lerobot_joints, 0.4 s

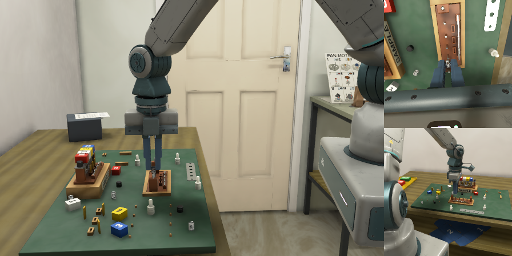R joints -32 42 -38 108 37 43 51, 550 29 76, 0 0 -100, -98 -21 0, 10. Torso joints 521. Base. Camera 347 778 354, 15 -96 -25, -99 -15 0
{"j1.pos": -32.1, "j2.pos": 41.9, "j3.pos": -37.9, "j4.pos": 107.9, "j5.pos": 36.9, "j6.pos": 42.9, "j7.pos": 51.2, "grip.pos": 9, "t1.pos": 521.1, "forward.pos": 0.0, "left.pos": 0.0, "turn_left.pos": 0.0}

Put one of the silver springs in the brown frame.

{"j1.pos": -31.6, "j2.pos": 42.5, "j3.pos": -37.3, "j4.pos": 108.0, "j5.pos": 37.4, "j6.pos": 42.1, "j7.pos": 50.6, "grip.pos": 8, "t1.pos": 521.1, "forward.pos": -0.2, "left.pos": 0.0, "turn_left.pos": 0.0}
